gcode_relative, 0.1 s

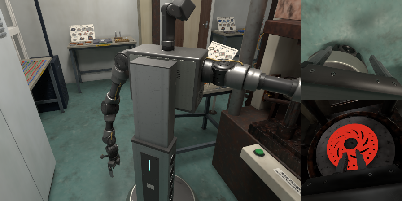R 352 -942 975, 56 -49 -66, -66 -75 0, 24. L -22 384 389, 0 0 -100, 98 18 0, 110. Base. Camera -808 -339 1549, 78 40 -48, 44 -90 -2

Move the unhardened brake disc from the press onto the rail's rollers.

T1 G91 G1 X3.7 Y-2.7 Z-0.1
